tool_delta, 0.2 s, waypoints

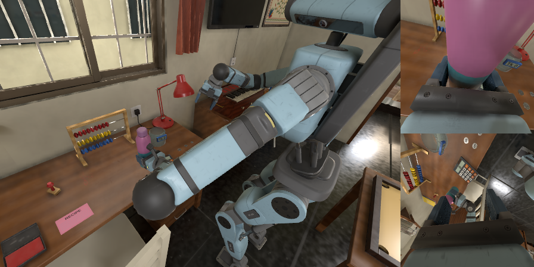R 61 413 825, -34 94 -2, 93 34 -14, 74. L -216 643 654, -76 17 63, 63 0 77, 65. Camera 813, 6 59 80, 100 -10 0

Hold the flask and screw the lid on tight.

R500500500500500500500 L502445507513500498487
